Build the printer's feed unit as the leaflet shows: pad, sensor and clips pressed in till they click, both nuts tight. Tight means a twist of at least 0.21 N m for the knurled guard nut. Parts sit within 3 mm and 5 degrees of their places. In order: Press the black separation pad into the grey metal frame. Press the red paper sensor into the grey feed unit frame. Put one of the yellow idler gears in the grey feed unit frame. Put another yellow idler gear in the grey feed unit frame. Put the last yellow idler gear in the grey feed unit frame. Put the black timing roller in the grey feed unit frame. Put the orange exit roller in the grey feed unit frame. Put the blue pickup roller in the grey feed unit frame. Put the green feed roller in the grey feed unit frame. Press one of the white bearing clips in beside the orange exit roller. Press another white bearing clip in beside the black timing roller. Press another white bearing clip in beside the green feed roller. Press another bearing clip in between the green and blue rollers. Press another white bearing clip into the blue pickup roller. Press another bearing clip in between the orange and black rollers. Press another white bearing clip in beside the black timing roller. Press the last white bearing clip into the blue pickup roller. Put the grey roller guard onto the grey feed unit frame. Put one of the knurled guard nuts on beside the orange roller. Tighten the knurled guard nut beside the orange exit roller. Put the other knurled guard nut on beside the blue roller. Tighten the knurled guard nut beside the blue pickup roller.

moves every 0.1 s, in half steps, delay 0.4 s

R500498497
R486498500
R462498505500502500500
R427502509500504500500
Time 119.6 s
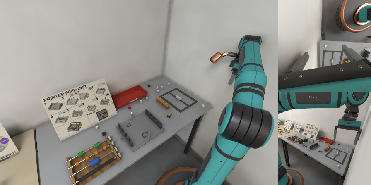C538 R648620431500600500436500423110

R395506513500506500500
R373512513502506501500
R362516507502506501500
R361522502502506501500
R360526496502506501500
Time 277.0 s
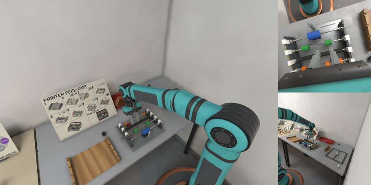C538 R494677395518594471416500446031

R638498547512506504500
R637498549512506504500
R637500549512506504500
R638502547512504504500
R640502545512504504500
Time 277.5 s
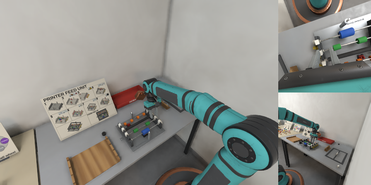C538 R526676406511597478413499450031

R638502547512504504500
R638504547513506502500
R638506547513506502500
R640506548515506503500
R637508549514506505500
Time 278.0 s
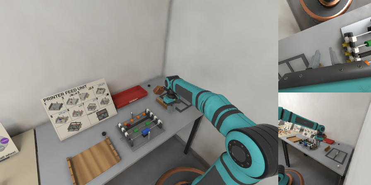C538 R558677418506599486411499454031

R632510545512504504500
R623516541509504501500
R594520533507502500500
R563526523
R529520511
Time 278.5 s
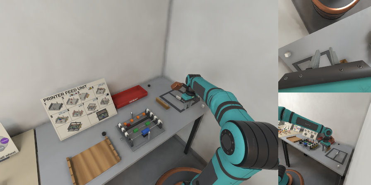C538 R590679429500600496409499459031

hold
R503500500
hold
hold
R508498503498488499500
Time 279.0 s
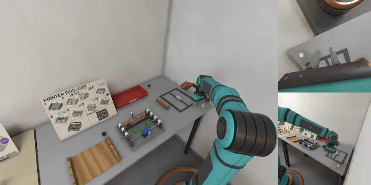C538 R606683435499600500408499460031

R516496509495472497500
R527496517490450493500
R535494520488432489500
R540496523487420488500
R544496524488416486500
R545496527490416483500
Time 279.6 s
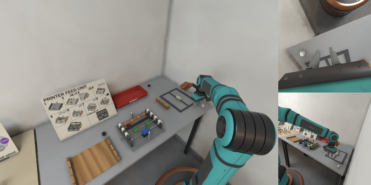C538 R607683436500600499410500456031

R546498528491416481500
R543500529494418481500
R542502530498420482500
R536506526500430483500
R529508521500444486500
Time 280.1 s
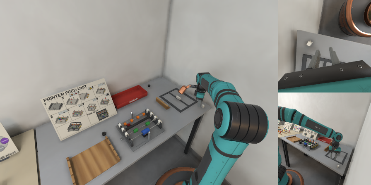C538 R617683442514599493456500410031

R523520516501464491500
R517528510501482496500
R511522505501494498500
hold
hold
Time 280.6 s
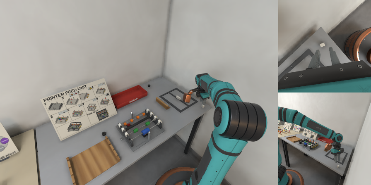C538 R626684449529596504514500401031

hold
hold
hold
hold
R501496496
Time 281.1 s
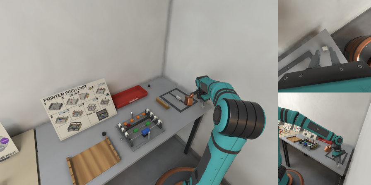C538 R628689451530595507523500403031

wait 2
R500498497
hold
R500500497
R503510500500502500500
R506520499500506500500
R508526499
R508524499
R507516497
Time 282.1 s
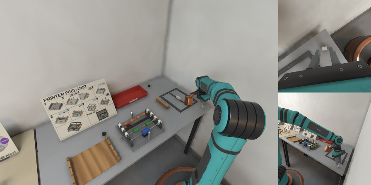C538 R628689450530595507522500403031

R504508498
hold
R501498498
R501498498500500500469
hold
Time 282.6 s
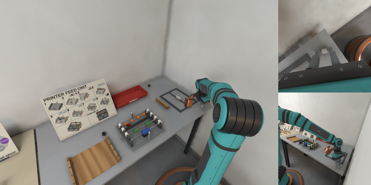C538 R630694450530595506520500402031

hold
hold
hold
hold
hold
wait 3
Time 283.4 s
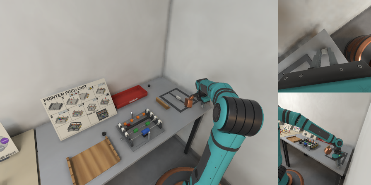C538 R630695451530595506520500402018

R487484491
R470470481
R436460462502496501500
R408460447502492501500
R386464433500490500500
R377466427500490500500
R373470424499490502500
R373470424499490502500
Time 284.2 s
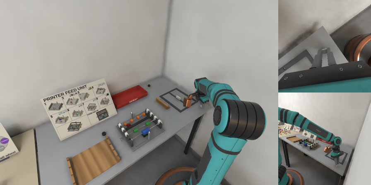C538 R625691448530595506520500402017

R371472425499490502500
R371474425499490502500
R371476425500488503500
R370478424499488504500
R370478424498488503500
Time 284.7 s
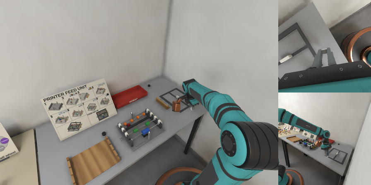C538 R597683432531595509528500404017

R370480424498490503500
R370480424499490502500
R370480424499490502500
R370482424499488502500
R371484425498488503500
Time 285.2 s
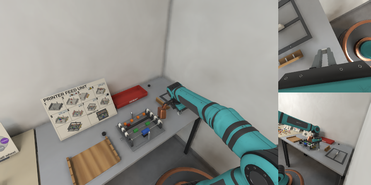C538 R567678415529595512537500407017

R370486424498490503500
R369486426498490503500
R369490426499490502500
R370492424499488502500
R368496423499488502500
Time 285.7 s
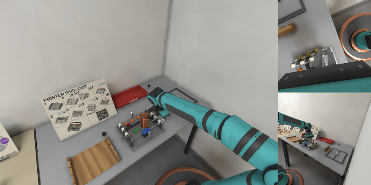C538 R536674397529595515545500411017

R370502424498490503500
R376512429498490503500
R390520437499492502500
R422532454
R455538473
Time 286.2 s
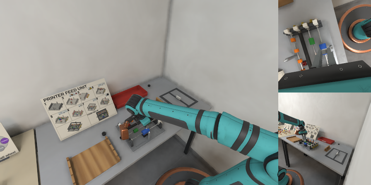C538 R506671380527595517552500415017

R481528489
hold
hold
R501500498
hold
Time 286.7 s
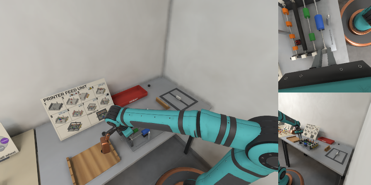C538 R484677368526595518557500418017

hold
hold
R502498501
R503498502
hold
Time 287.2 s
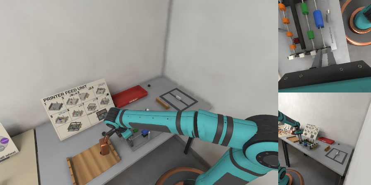C538 R483679367526595518557500418017

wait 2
R501502498
R500504497
R500506497
R501506498
R501508498
R501508498
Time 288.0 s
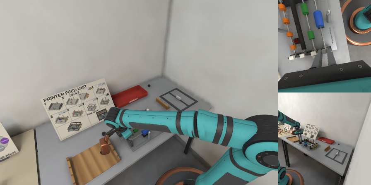C538 R483679368526595518557500418017

hold
R502500501
hold
hold
hold
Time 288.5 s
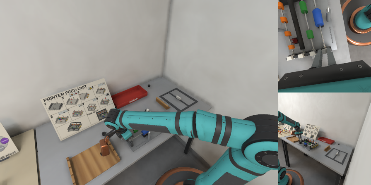C538 R483681367526595518557500418017

R501510498
R501522498
R501526498
R503524500
R503524500
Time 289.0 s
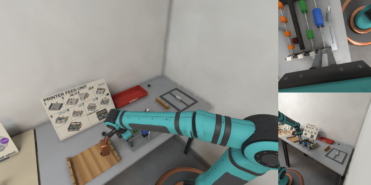C538 R483682367525595518557500418017

R503522500
R503510500
R503496500
R503494500
hold
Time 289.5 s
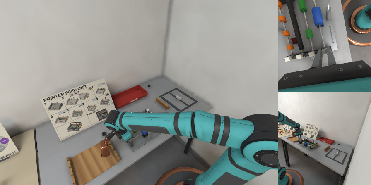C538 R483683367526595519557501418017

hold
R501496498
R501500498500500500510
hold
hold
hold
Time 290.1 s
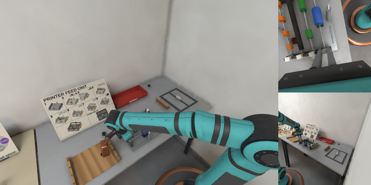C538 R483683367525595518557501418017

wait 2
R497484498
R498470499
R514466515499504502500
R538472539499510502500
R566480566498522503500
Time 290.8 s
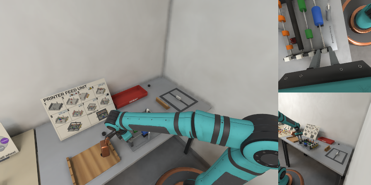C538 R483683367526595518557500418027

R586484586497534505505
R596488596497542508500
R600492601497544508500
R600494601499544509500
R599496602500544507500
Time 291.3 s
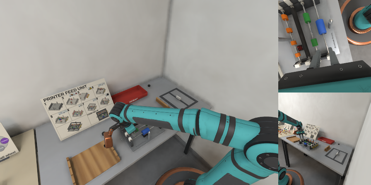C538 R490677375525596514549500413028

R599498602500544507500
R599500602500544507500
R599500602503544507500
R599500602503544507500
R598500604503544507500
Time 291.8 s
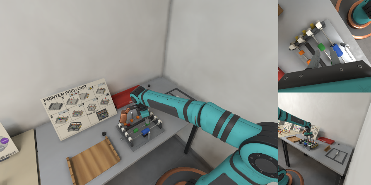C538 R513676399521598503515499401032

R599502605503544507500
R598504604505544506500
R598506604505544506500
R598506604505544506500
R597506606505544506500
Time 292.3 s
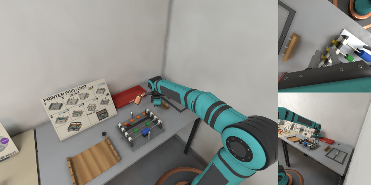C538 R533677420515599496483499401032

R598508604507544505500
R598510604507544505500
R598514604508544503500
R595516605509544504500
R590522598508538503500
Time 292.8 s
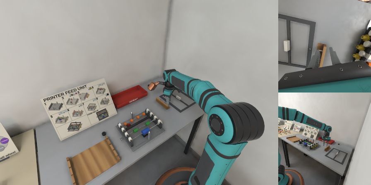C538 R558678448506600495446499416032

R581526587508532503500
R557534561504520501500
R533538533
R513526512
hold
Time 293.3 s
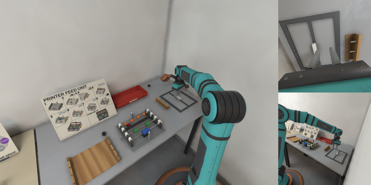C538 R580683471500600498421499438032

hold
hold
R498498499
hold
R497498498
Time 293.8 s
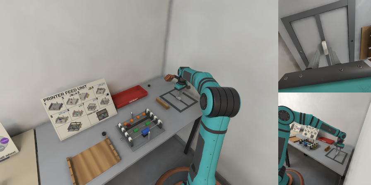C538 R586689478500600500417500444032

hold
hold
R500496497
hold
hold
R500512497
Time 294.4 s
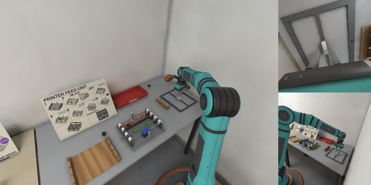C538 R585689478500600500417500444032

R500526497
R500536497
R502532497
R501522498
R501510498
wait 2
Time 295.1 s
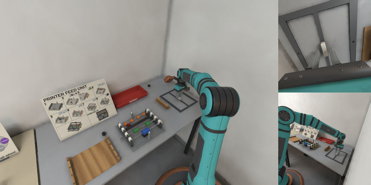C538 R585693478500600500417500444032

R500498497500500500468
hold
hold
hold
hold
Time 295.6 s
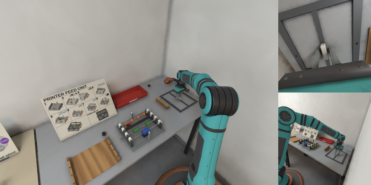C538 R585696478500600500417500444032

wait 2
R497474493
R489450487502498501500
R466426466502486501500
R442420444500474500500
R420426423500460500500
R408438412500452500500
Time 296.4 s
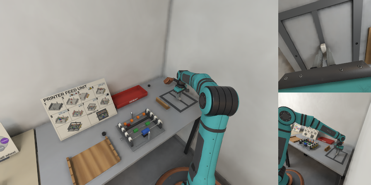C538 R585696478500600500417500444014

R401452405499446502500
R396460404499444502500
R395466403499444502500
R394470400499444502500
R394474400499444502500
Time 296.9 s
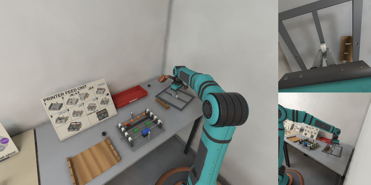C538 R573681467500600501430501429014

R394480400499444502500
R394482400499444502500
R394486400499442502500
R393488399499442502500
R393490399497442500500
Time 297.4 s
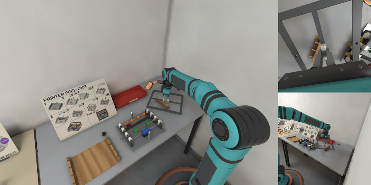C538 R547673443500600501473501404014

R393492399497442500500
R394498400499442502500
R400502406499446502500
R410506416499452502500
R434516438497468500500
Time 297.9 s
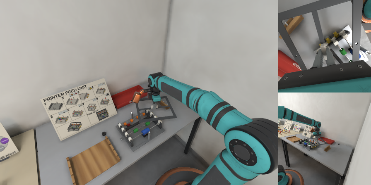C538 R524670422500600501514501401014

R457522460
R481518482
hold
hold
R501498498
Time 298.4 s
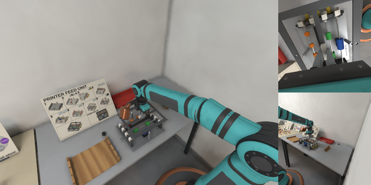C538 R500671400501600501556500417014

hold
hold
hold
hold
R504498498
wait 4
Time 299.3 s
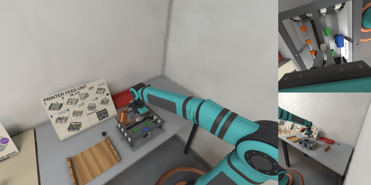C538 R498674398500600500557500418014

R501502498
R501506498
R501510498
R500510500
R500510500
R500510500
R501510498
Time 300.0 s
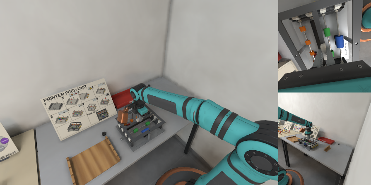C538 R498675398500600500557500418014

R501510498
R501510498
R501506498
R501502498
hold
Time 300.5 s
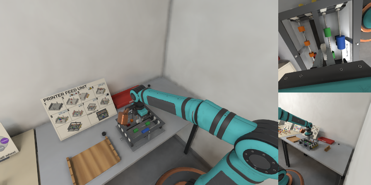C538 R498678398500600500557500418014

hold
R501498498500500500510
hold
hold
hold
hold
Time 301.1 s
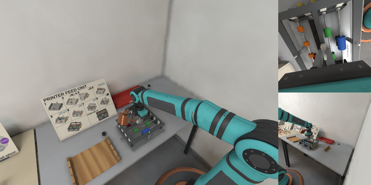C538 R498679398500600500557500418014

hold
R501474498
R497454498
R473452493
R440468487
R401490481
R373504475499498502518
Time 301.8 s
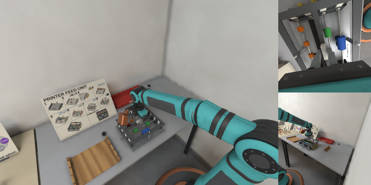C538 R498678398500600500557500418024

R359516471
R356524471
R356532471
R356540471
R365550472
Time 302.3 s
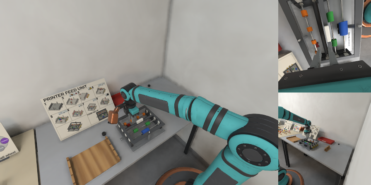C538 R482672395501600500557500418027

R380556476500498503500
R417558482
R454554489
R483536496
hold
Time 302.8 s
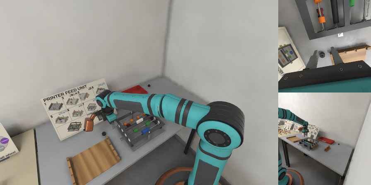C538 R448681389501600500558499418042

hold
hold
R501498498500500500500
hold
R501504498
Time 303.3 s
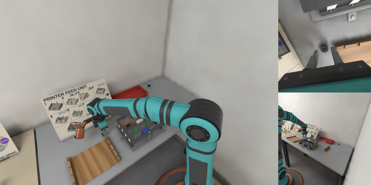C538 R437691386500600500558500419042

R500516500
R500526500
R500530500
R503524500
R503514500
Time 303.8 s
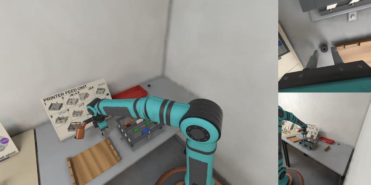C538 R437692386500600500558500419042

hold
hold
R503498500500500500474
hold
hold
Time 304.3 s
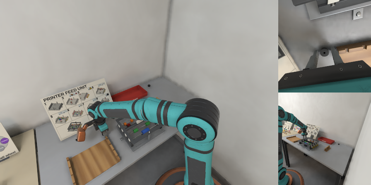C538 R436698386500600500558500419042

hold
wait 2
R506472502
R514444508500496500500
R539416525500474500500
R565404544500448500500
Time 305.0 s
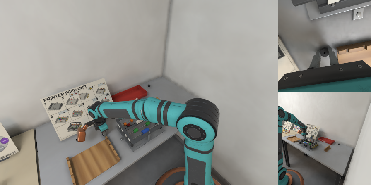C538 R437698386500600500558500419025

R589406561500426500500
R600416569500414500500
R607432574501410498500
R607442577502408497500
R609456575502408497500
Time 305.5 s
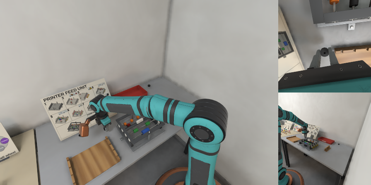C538 R442685390499600500570500429025

R607470574501410496500
R599492568501416498500
R584512558501428498500
R558534539501456498500
R532546520502480497500
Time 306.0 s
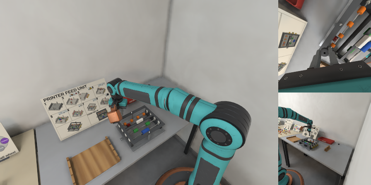C538 R466669407499600500600501493025

R513536507
R504516501
hold
hold
hold
